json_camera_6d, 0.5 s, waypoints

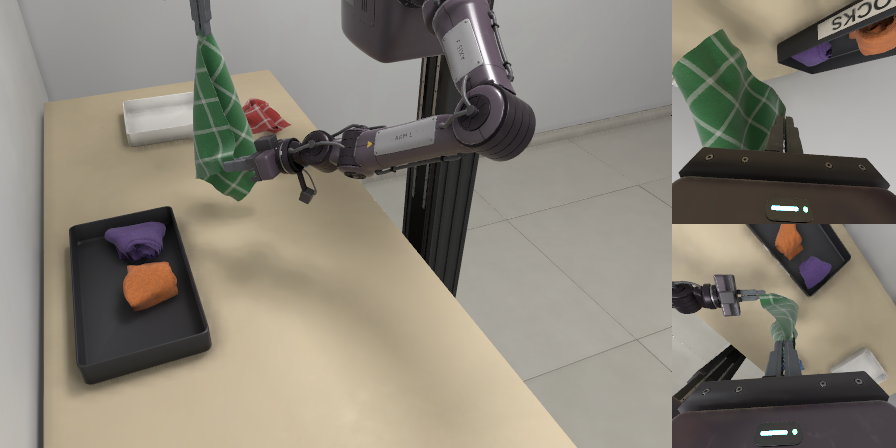R -255 -374 1110, 0 85 53, -96 -15 25, 2. L -211 -119 1172, -90 8 43, -36 44 -82, 2. Base. Camera 803, 0 -80 -60
{"right": {"position": [-0.255, -0.374, 1.110], "rotation": [-0.291, 0.503, -0.814, -0.957, -0.154, 0.246], "gripper": 0.002}, "left": {"position": [-0.211, -0.119, 1.172], "rotation": [0.255, 0.893, 0.370, -0.360, 0.443, -0.821], "gripper": 0.002}, "base": [0.000, 0.000, 0.000]}

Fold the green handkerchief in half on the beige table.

{"right": {"position": [-0.268, -0.378, 1.122], "rotation": [-0.194, 0.452, -0.871, -0.981, -0.078, 0.177], "gripper": 0.003}, "left": {"position": [-0.209, -0.123, 1.133], "rotation": [0.347, 0.913, 0.212, -0.489, 0.370, -0.790], "gripper": 0.003}, "base": [0.000, 0.000, 0.000]}
